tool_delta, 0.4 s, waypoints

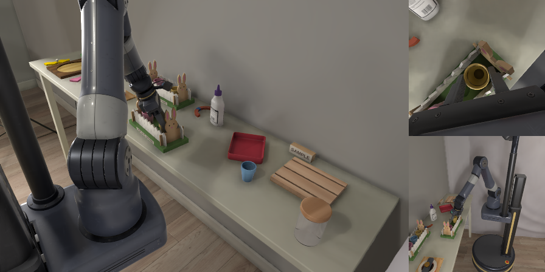R -135 584 937, 40 92 6, 16 0 -99, 47. Base. Camera 1501, 1 56 83, 100 -2 0

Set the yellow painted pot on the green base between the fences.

R496501511500500500497
